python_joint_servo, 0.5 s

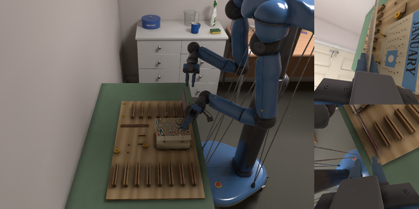R joints 8 -21 138 43 -109 -61, 306 -103 141, 12 64 -76, 95 -30 -10, 26. L joints -41 -22 113 -76 -94 15, 377 245 121, 59 77 -24, 9 -35 -93, 6. Torso joints 688. Base. Camera 525 1143 973, -1 -79 -62, -100 2 0
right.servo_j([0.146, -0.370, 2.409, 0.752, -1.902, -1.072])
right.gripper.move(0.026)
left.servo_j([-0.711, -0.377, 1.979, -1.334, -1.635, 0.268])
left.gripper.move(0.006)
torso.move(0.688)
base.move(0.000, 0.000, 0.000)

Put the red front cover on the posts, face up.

right.servo_j([0.061, -0.202, 2.222, 0.671, -1.957, -1.349])
left.servo_j([-0.798, -0.400, 1.945, -1.334, -1.635, 0.248])
left.gripper.move(0.000)
